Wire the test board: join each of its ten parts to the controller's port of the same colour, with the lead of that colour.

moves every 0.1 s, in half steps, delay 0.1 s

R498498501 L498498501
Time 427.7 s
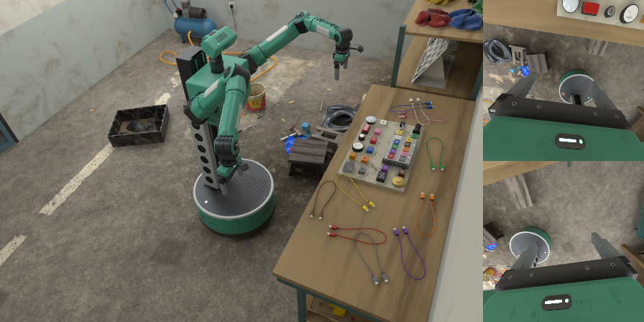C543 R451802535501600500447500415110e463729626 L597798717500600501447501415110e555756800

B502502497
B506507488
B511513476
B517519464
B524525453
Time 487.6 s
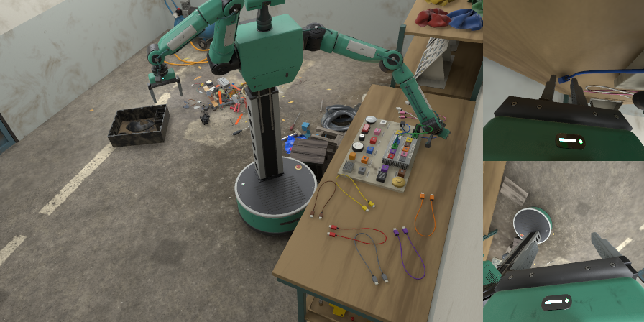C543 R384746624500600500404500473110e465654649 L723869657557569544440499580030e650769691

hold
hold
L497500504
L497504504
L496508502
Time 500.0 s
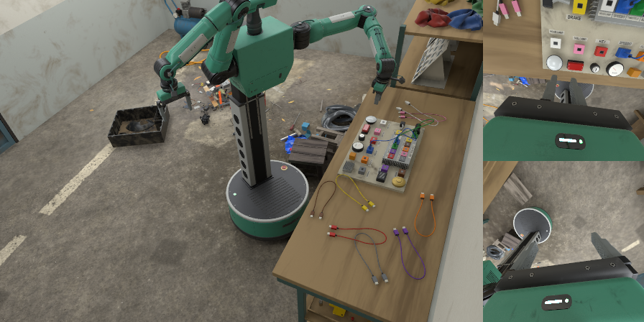C543 R398746590500600500414500449110e471655636 L641827686490599507442500418027e635745771

L595550588525544524503e514510464
L596550589527544520500e518510449
L597550587529544519500e520516435
L596550585530544517500e519524429
L592550580531544514500e517532423
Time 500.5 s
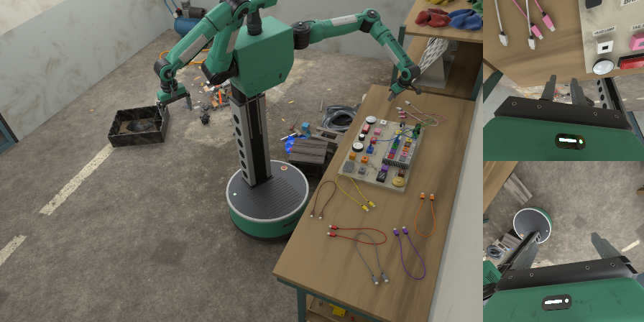C543 R398746590500600500414500448110e471655636 L668841710476590536416500446030e638748762

L573554565534540510500e514540413
L551556542533536509500e511546406
L525552519529530506500
L506542504524522504500
L499522498515512499500
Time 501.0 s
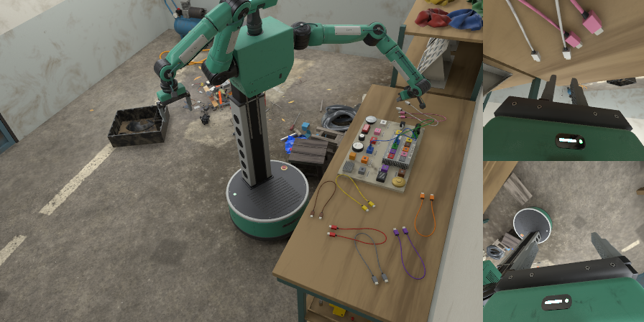C543 R398746590500600500414500448110e470655636 L685855724483573566403499476030e641758741

L497506499
hold
L496498500500500500500
L497498499
hold
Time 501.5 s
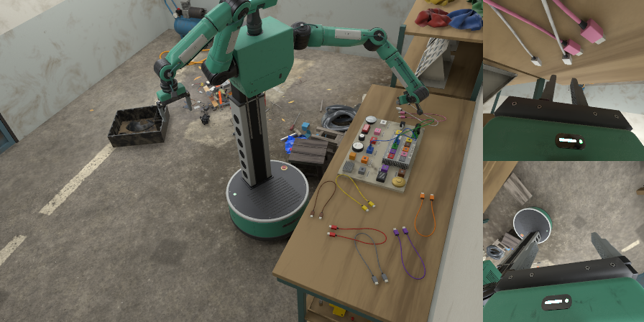C543 R398746590500600500414500449110e470655636 L685859724486569571402500481030e641762736

L497500499
L497514499
L497530499
L496540497
L496538497
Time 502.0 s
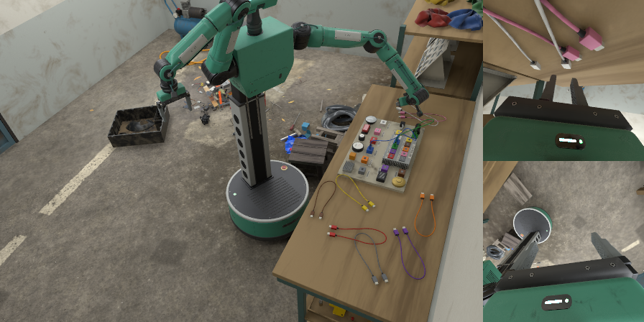C543 R398746590500600500414500449110e471655636 L685862724486569571402500481030e640764734

L496532497
L497522499
L496510500
hold
L496502502500502500470
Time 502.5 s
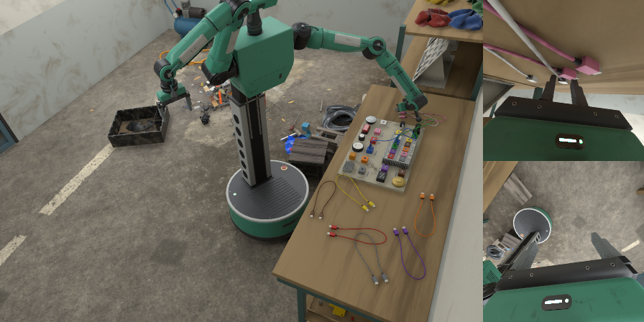C543 R398746590500600500414500448110e471655636 L685870723486568572402500481029e639770730

hold
hold
hold
hold
hold
L498494501497500499500
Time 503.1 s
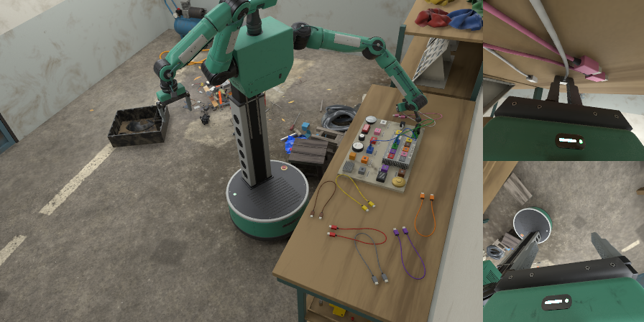C543 R398746590500600500414500449110e471655636 L685870723486568572402500481015e639770729

L498484501497498499500
L502466499495496498500
L505448496492496497500
L509428487488494497500e511452528
L516414477483490497500
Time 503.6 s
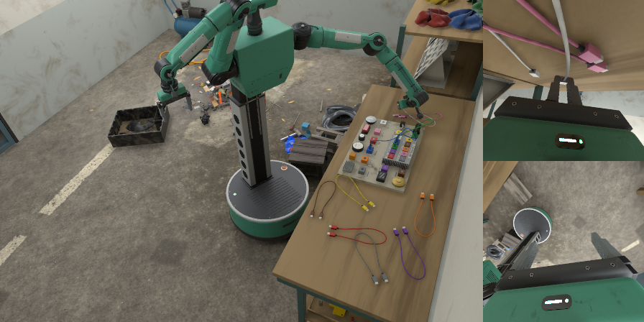C543 R399746590500600500414500448110e471655636 L686864723486571569402501480015e640765734

L526404466480488494500
L535398457477486493500
L542394449474484492500
L547392444472482491500
L548394442470482488500e505460496
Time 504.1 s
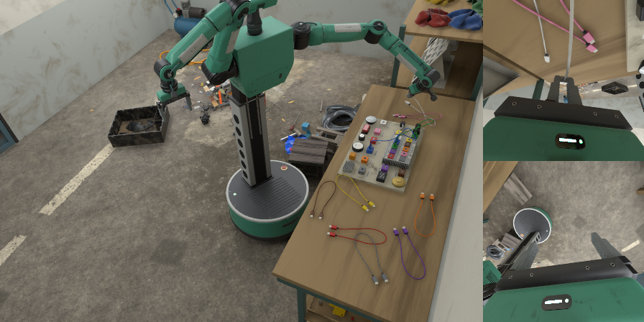C543 R398746590500600500414500449110e470655636 L694840712483584552405500469015e642753742

L547394440469482486500
L547394440470482483500
L546394443470482483500
L539392448470480483500
L534386455469480482500
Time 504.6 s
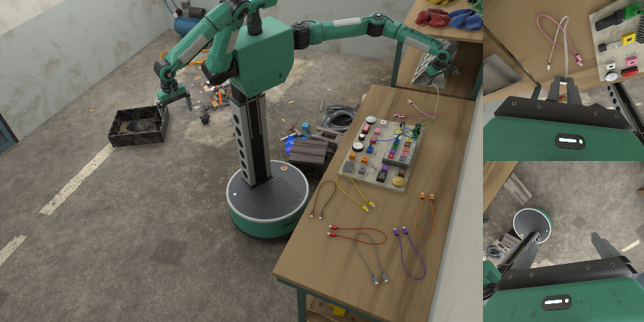C543 R398746590500600500414500448110e470655636 L707812696488596524412501453015e642743742

L526380466470480479500
L517376474470480479500e494464534
L508374485469480477500
L502376495470480474500
L497392504468478471500
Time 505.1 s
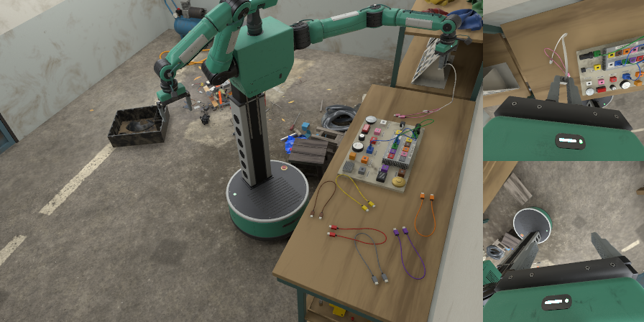C543 R398746590500600500414500448110e470655636 L714781687505600495422501437015e641735751

L495414509467476469500
L493442514465472464500
L493466517465470459500
L492490520470474461500
L491508518475478466500
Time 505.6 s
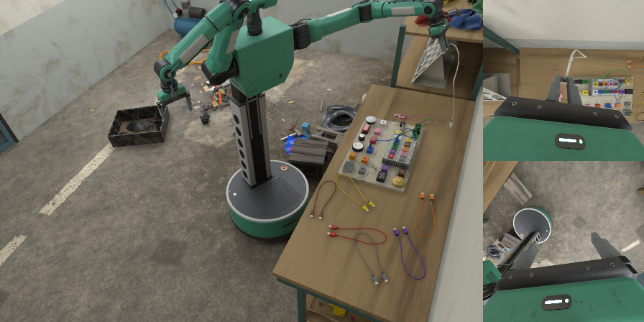C543 R398746590500600500414500448110e471655636 L714762690539587472440501420015e634739774

L488534512483484473500
L486558507488488479500
L480582501
L472596493
L457600480
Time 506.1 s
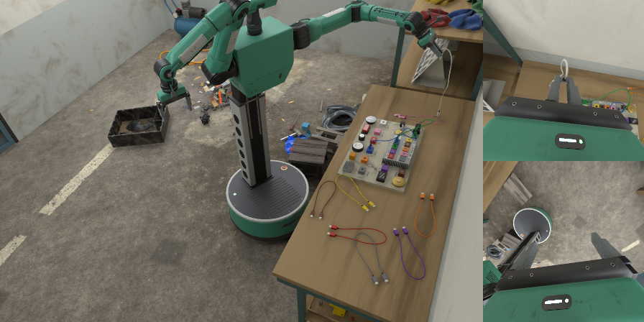C543 R398746590500600500414500449110e471655635 L711773692562571467452501412015e626744788

L442594468500500500500
L427576449
L415558434
L409544426
L408536424
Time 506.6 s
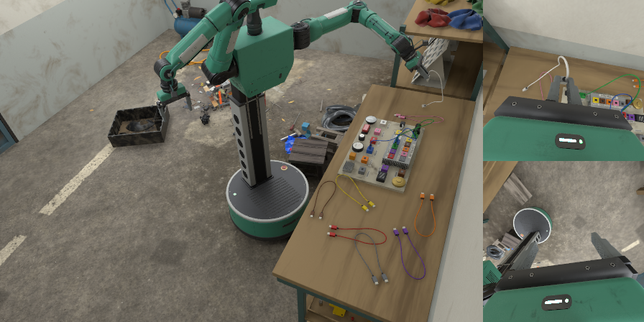C543 R398746590500600500414500449110e471655635 L696796682562571466452501413015e628744786

L408534424
L408536424e534496433
Re502500499 L408536424e534494422
L411538425e534496413
L419552432
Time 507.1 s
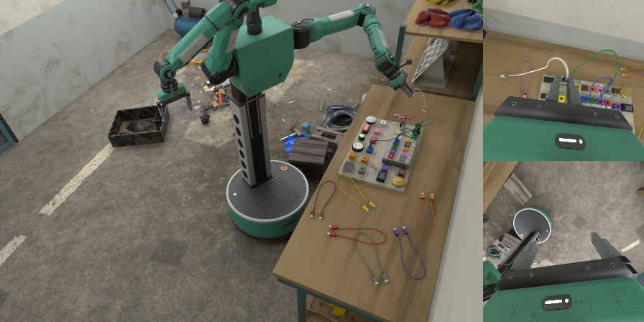C543 R398746590500600500414500449110e470654635 L672807662562571466452501413015e636743770

L430574442
L451598462
L473608480e512530437
L486606493e507530450
L493592499e504528458
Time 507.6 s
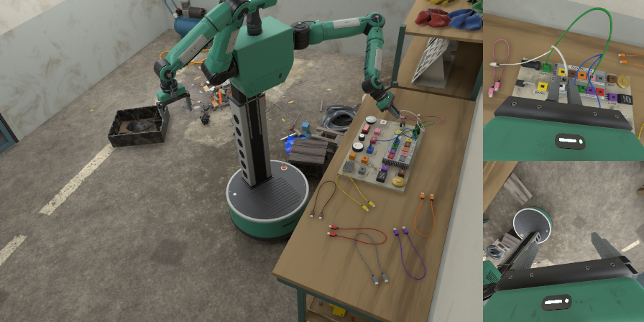C543 R398746590500600500414500448110e471655636 L657828649562571466452501412015e641748749

L496572502
L496550502
L496526502
hold
hold
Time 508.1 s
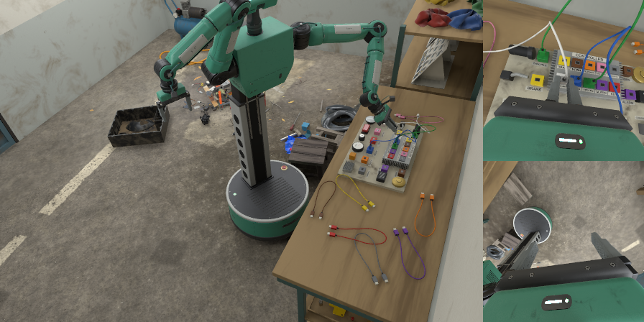C543 R398746590500600500414500449110e471655636 L656846648562571466451501413015e642755742

hold
L498498501
hold
hold
hold
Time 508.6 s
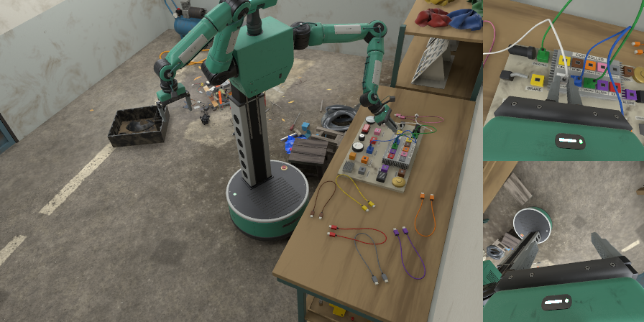C543 R398746590500600500414500449110e471655636 L656846648562571466451501413015e642755742

hold
hold
hold
hold
L498514501
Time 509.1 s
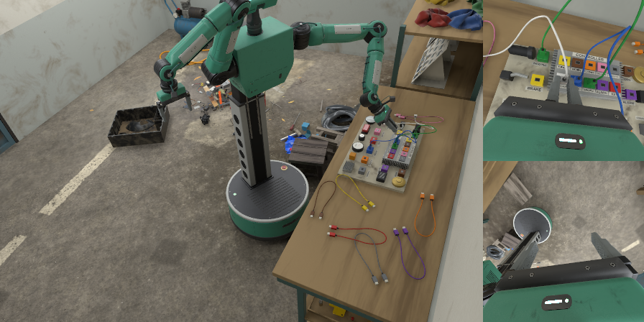C543 R398746590500600500414500448110e471655636 L656846648562571466451501413015e642755742

L500528500
L509522496
L515506490
L514498491
L511498495
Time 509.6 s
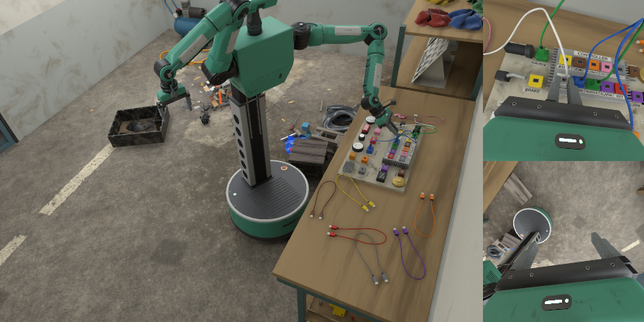C543 R398746590500600500414500449110e471655636 L658851647562571466451501413015e642757740

L504498498
L498500501
L496506502
L498512501
L498510501
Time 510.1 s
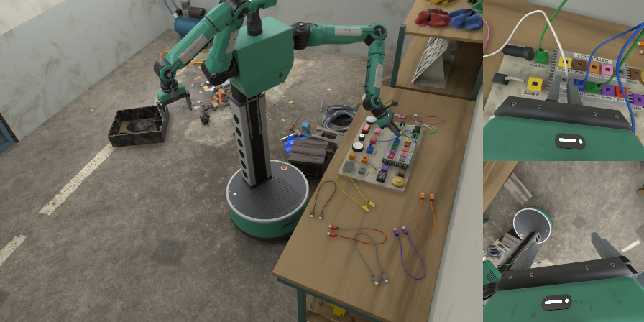C543 R398746590500600500414500449110e471655636 L659851647562571466451501413015e642757739

hold
hold
hold
L499510503
L499516503
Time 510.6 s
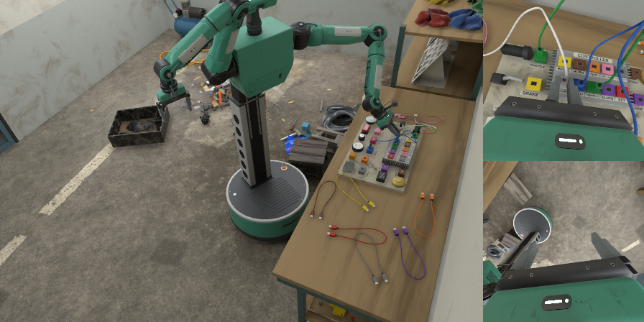C543 R398746590500600500414500449110e471655636 L659852646562571466451500413015e642758738

L499520503
L499524503
L499524503
hold
hold
L499528503e500502487
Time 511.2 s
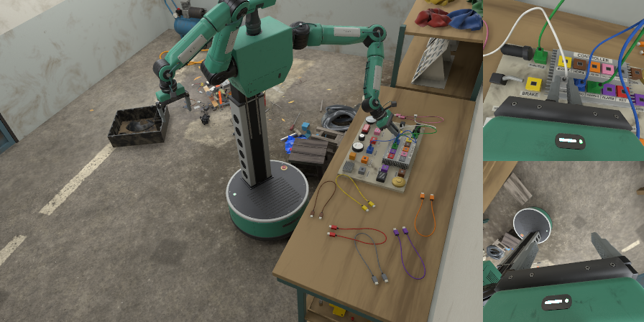C543 R398747590500600500414500448110e471655635 L659853646563569465451501413015e641759738

L499530503
hold
hold
L497522504
hold
L497520504
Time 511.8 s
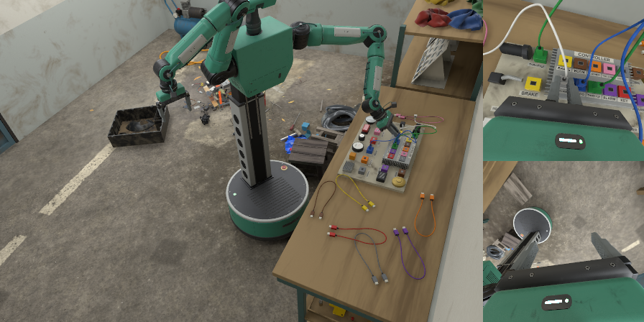C543 R398747590500600500414500448110e471655635 L660854646563569465451501413015e641758737

L497510504
L497500504503500505510
L497496504502500504509
hold
hold
hold
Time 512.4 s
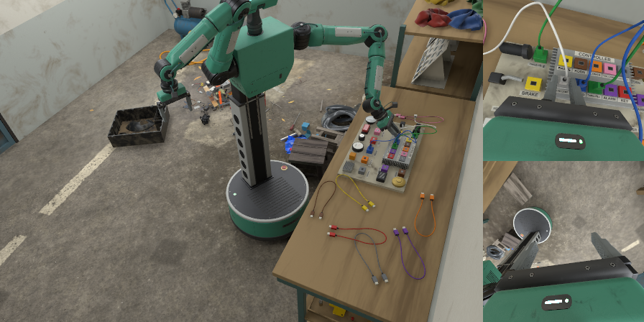C543 R399746590500600500414500449110e471655636 L660854646562571466451501413024e642758738

hold
L494494501
L486484507
L477470513
L472442516
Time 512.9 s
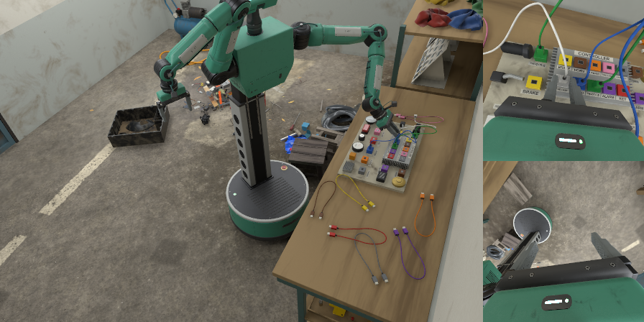C543 R398746590500600500414500449110e471655636 L658852647562571466451501413024e642757739

L472412516502502504500e501460539
L482388513512514516500e498442561
L493378514522526532500e492438572
L513400527530538539500e488448572
Re504504498 L531432543532546538503
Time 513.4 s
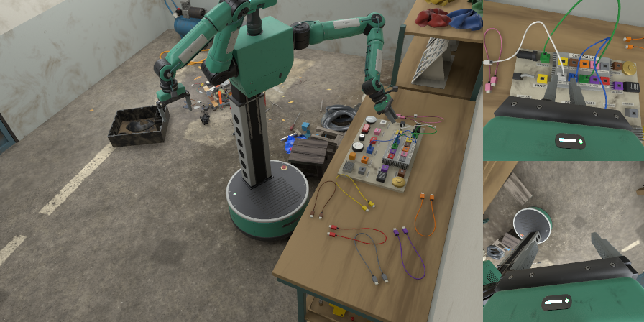C543 R398746590500600500414500449110e471655636 L654829651550580467444502417024e641746753

L553468561532552534500
L567492576532554529500
Re502500499 L576504585534556524500e497490508
L578508589536560520500
L578506589540560514500
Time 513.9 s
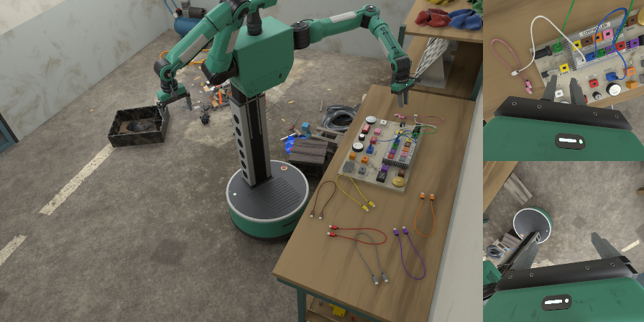C543 R398746590500600500414500448110e471655636 L669822668511598481412501452027e638742764

L577506587543560511503
L577508587545560505500
L579512586545560501500
L574534580545556496500e512502446
L562564570545554492500e514510440
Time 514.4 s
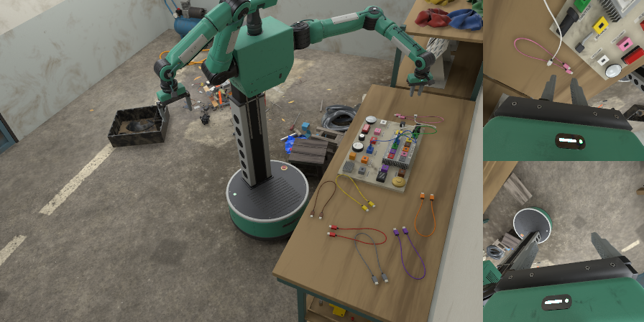C543 R398746590500600500414500448110e470655636 L691824691500599517400500504030e640742756

L542596546539544488500e510524433
L522618523532532487500e510540420
L508618507523522489500
L500606500518516491500
L496582500513512494500e495556453
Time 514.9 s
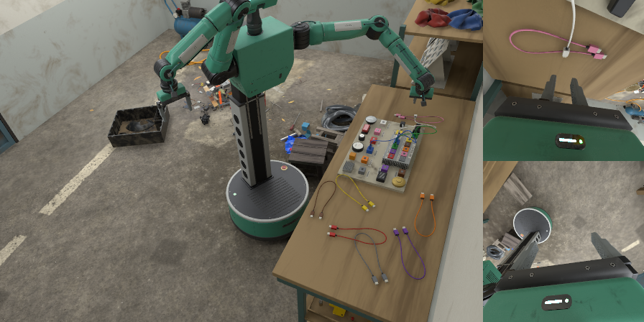C543 R398746590500600500414500449110e470655636 L701849701517588544408499538030e642748739

L496560500508508494500
L496534502
L497512499501502497500
hold
hold
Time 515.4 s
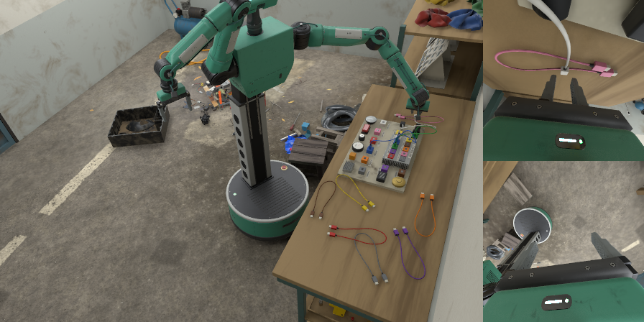C543 R398746590500600500414500448110e470655636 L701863701523584548410500544030e642758731

hold
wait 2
L498494501
hold
hold
L496496500
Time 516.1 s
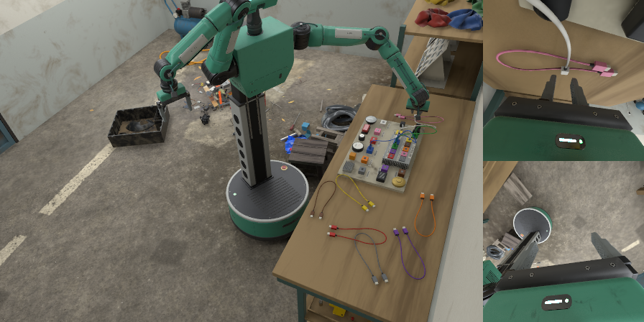C543 R398746590500600500414500448110e470655636 L701863701523584548410500544030e642757731

hold
L498502501502500499500
L498518501505498497500
L497528499507498497500
L496526500507498497500
L497516499505498497500
hold
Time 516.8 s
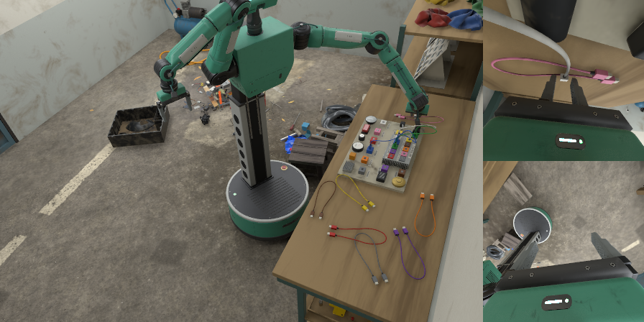C543 R398746590500600500414500449110e470655636 L701868701524582552410499543030e641762726

L496498500
L496496502500500500470
hold
hold
hold
